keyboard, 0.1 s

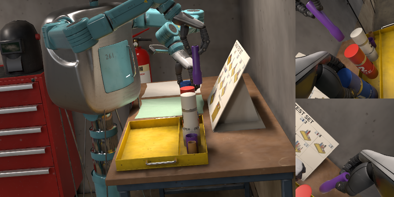R 130 271 1520, 0 100 0, 100 0 -7, 17, tips 15 29 124, 21 62 125, 4 62 125. L 100 427 1644, -2 100 -2, -66 0 75, 42, tips 14 -15 124, 21 -72 125, 4 -72 126. Base. Camera 595, -3 27 96, 99 12 0

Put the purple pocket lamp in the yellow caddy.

R> x15 L> f4 s1 x14
